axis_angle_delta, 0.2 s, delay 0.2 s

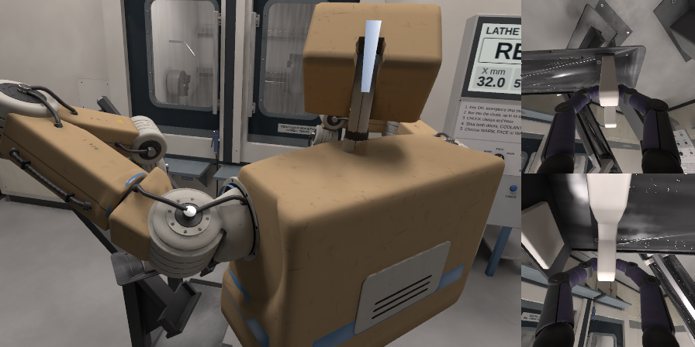R 484 -282 1011, 34 0 -94, 1 100 0, 19, tips 0 -21 146, 0 15 146. L 394 269 1041, 37 0 -93, 1 100 0, 19, tips 0 19 145, 0 -16 146. Base. Camera -332 385 1525, 79 -47 -40, -50 -87 4

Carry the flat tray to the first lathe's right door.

right position: 0.0 -0.2 0.2; rotation: -0.95 0.14 -0.26 0.1; gripper: 0.5; thumb: 0.0 2.7 -1.3; index: 0.0 -3.4 -2.0
left position: -0.1 -0.2 0.3; rotation: 0.85 -0.40 0.34 0.1; gripper: 0.5; thumb: 0.0 -2.4 -1.2; index: 0.0 3.4 -1.9
base: -0.5 -9.8 -5.6
